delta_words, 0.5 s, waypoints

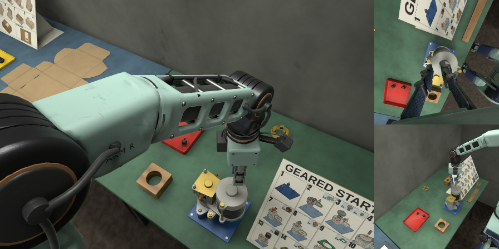R 66 616 309, 0 100 -1, -3 -1 -100, 20. Base. Camera 1719, -8 79 61, 100 10 0

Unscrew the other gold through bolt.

R right 11 down 6 away 16 cw 54 B500500500
